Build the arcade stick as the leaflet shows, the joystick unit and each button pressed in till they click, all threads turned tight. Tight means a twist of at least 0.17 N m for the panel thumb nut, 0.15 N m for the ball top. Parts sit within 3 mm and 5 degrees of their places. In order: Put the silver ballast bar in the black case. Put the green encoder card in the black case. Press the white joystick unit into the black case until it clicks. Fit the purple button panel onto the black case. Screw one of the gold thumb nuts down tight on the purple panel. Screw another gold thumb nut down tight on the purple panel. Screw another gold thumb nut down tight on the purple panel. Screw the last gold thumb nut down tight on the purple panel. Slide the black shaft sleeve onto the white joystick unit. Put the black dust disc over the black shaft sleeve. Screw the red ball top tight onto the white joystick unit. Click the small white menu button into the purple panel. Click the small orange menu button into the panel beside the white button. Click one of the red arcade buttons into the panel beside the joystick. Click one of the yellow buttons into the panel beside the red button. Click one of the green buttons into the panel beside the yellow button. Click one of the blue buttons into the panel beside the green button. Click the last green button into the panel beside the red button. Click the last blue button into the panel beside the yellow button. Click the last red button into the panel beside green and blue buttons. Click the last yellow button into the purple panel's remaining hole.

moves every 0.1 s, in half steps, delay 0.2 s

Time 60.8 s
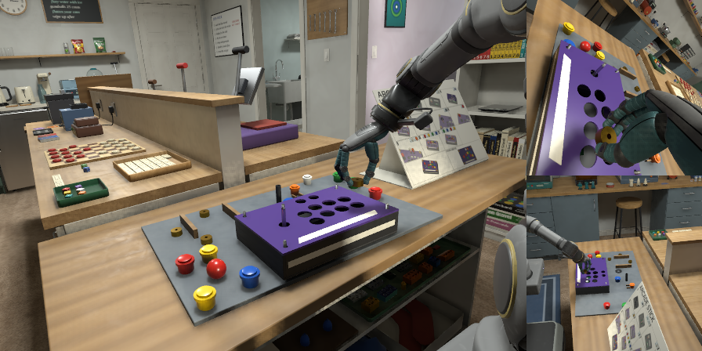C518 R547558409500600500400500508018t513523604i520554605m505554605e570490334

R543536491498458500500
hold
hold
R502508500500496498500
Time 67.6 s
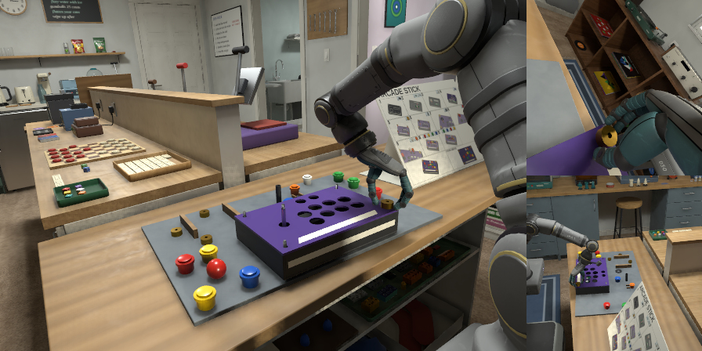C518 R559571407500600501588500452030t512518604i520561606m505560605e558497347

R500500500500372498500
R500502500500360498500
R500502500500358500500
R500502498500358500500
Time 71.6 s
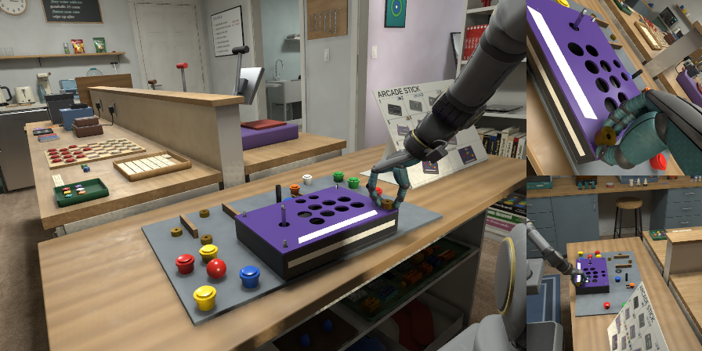C518 R559570407501600500429501570019t511522604i520554605m505554604e567486324

R498502500500586500500t504510498
R496502501502576500500m500496499
R496502501502568500500
R496502501502564500500
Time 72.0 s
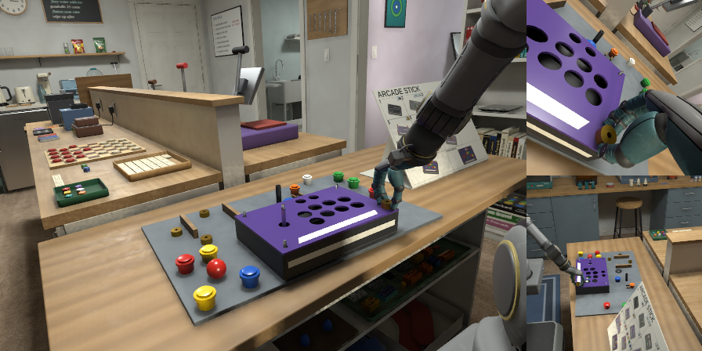C518 R559571406500600499482501598018t511524604i520555606m505555604e561483315

R496502503502566500500
R496502503502568500500
R499502504502580500500
R499502504502590498500
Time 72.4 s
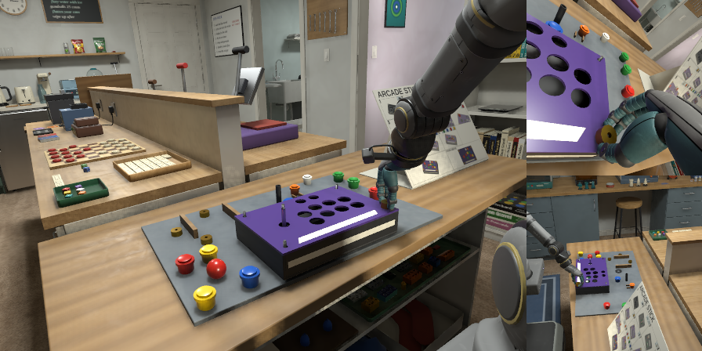C518 R559570406500600499518501598018t511524604i520555606m505555605e560483314

R499502504502608498500
R499502504502624498500
R499502504502636498500t505509497m500496498
R499502504502642498500e500538605
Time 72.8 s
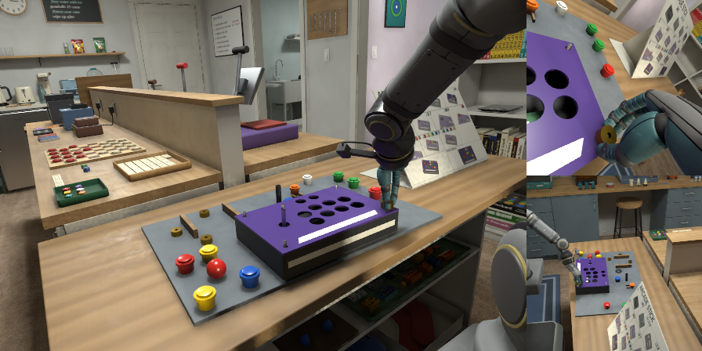C518 R559571406499600499563501578018t511524604i520555605m505554605e559484321

R498502502500644498500
R498502502500644498500
R498502500498630498500
R498502500498610498500t502509498i499495499m500497499
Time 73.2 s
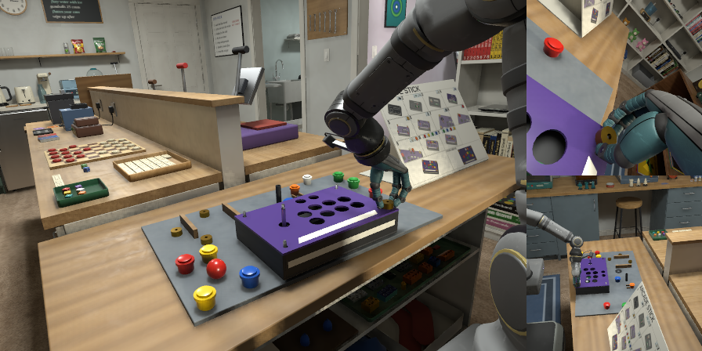C518 R559571407499600501599501513018t513523604i520554605m505554604e559491337

R498502500498576498500t501504500i500498500m500499500
R498502502500544498500t500499500i500500499m500501500
R500502502500520498500t500498500i500501500
Rt500498500i500501500m500501500
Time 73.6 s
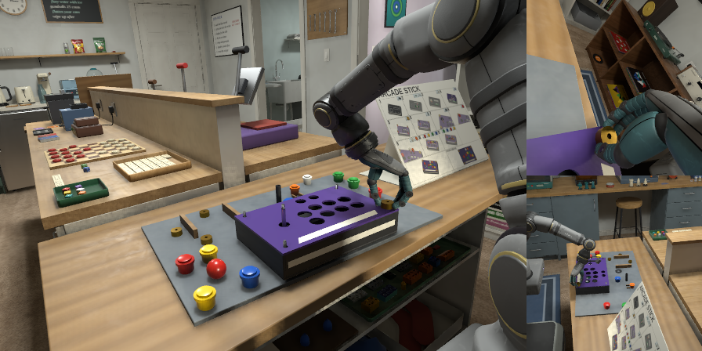C518 R559570407500600501591501458019t513523604i520555606m505555605e558497346

R500502500t500497500i500502500m500502500
Rt500496500i500503500m500503500
Rt500498500
Rt500498500i500503500m500502500
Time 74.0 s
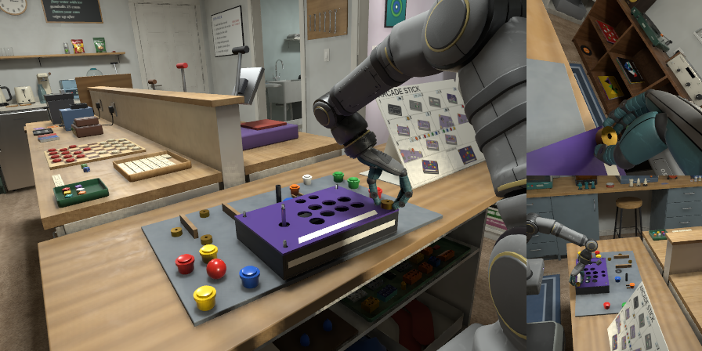C518 R559570407500600501588500453024t513521604i520556605m505557605e558498347

R500502500500496500500
R500502500500484500500m500501500
R500502500500468500500
R502502500500446500500m500501500
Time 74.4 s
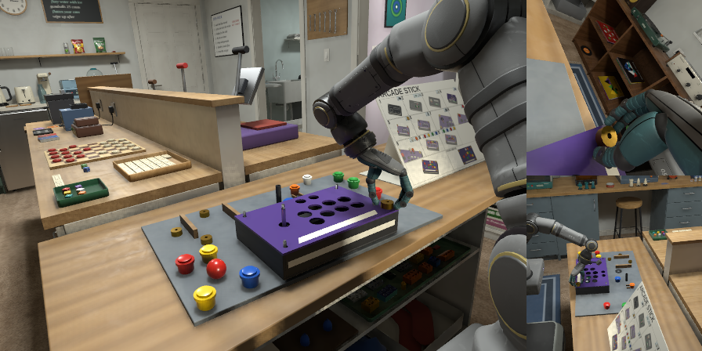C518 R559570407500600501589500455029t513518604i520560605m505559605e558497347

R502502502500422500500
R500502502500396500500e511454427
R500502500500376500500
R500502500500364498500
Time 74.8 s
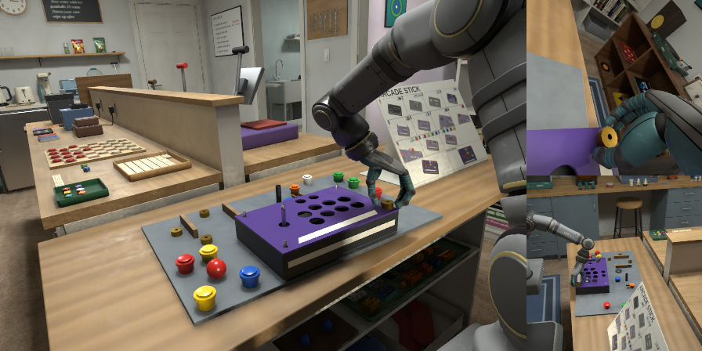C518 R559571407500600501599500489029t513518604i520560605m505560605e558492340

R500502498500360498500
R500502498500364498500
R500502498500370498500
R500502498500382500500
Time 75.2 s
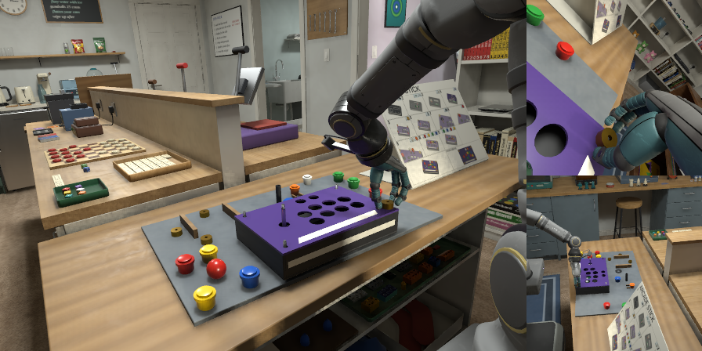C518 R559571407500600500580500560030t513518604i520560605m505560605e560485324

R500502500500396500500
R500500502502412500500
R501500504502426500500
R501502504502434500500
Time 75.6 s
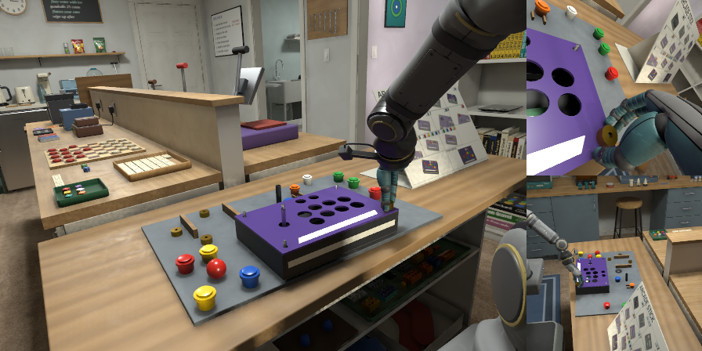C518 R559571406500600499532501595030t513518604i520560605m505560605e560483315

R503502504502438500500
R501502504502438500500
R501502504502432500500
R499502504502424500500
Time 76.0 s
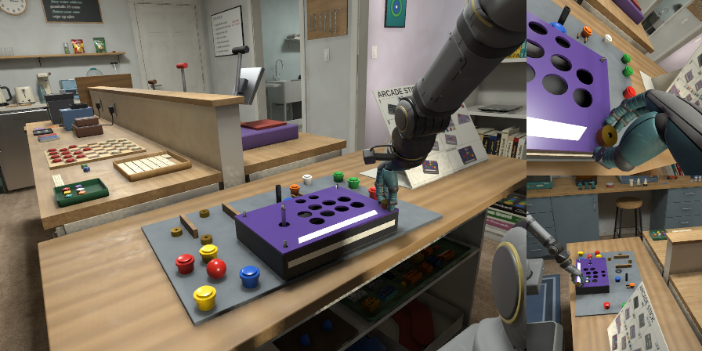C518 R559571406500600499502501600030t513518604i520560605m505560605e560483314

R499502504502412502500
R497500505502404502500
R499500504502392502500
R501500504500378502500
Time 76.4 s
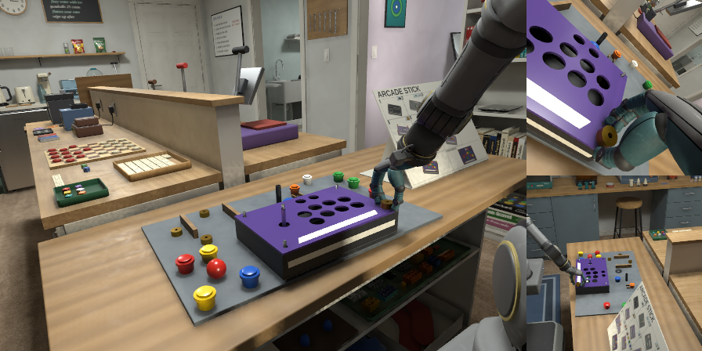C518 R559571406501600500456501590030t513518604i520560605m505560605e563484319

R500502502500368500500e557534580
R502504502500360500500
R502504500500358500500
R502504500500358500500
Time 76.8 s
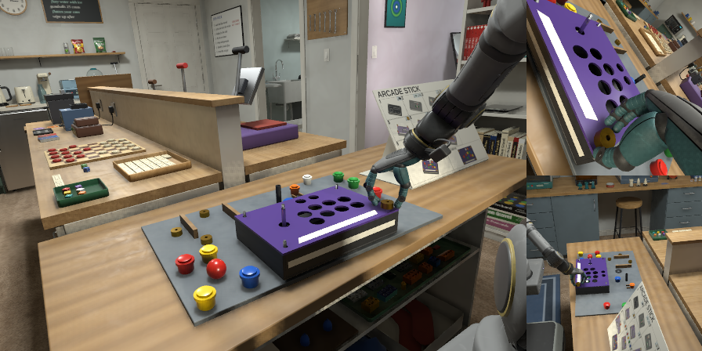C518 R559570407501600500409501542030t513518604i520560605m505560605e571488330

R502504500498370500500t500505500i500494500m500496500
R502504500498388500500
R500502500498418500500m500496500
R500502500498452500500t500504500m500496500
